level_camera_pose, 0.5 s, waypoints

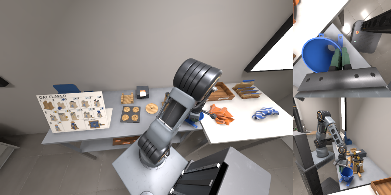R 342 625 336, 26 96 -15, -46 -1 -89, 6. Base. Head -44 49. Camera 742, 0 76 65, 100 0 0
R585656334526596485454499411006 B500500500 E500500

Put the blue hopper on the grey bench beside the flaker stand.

R585660334526596486455499411000
